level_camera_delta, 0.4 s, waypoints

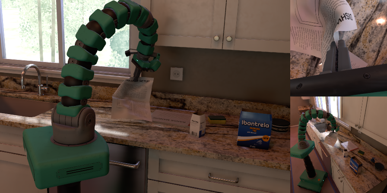R -44 338 1641, -29 94 19, -47 -31 82, 2. Camera 619, 1 26 97, 100 -3 0

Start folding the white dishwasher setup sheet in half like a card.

R504508498524498515499
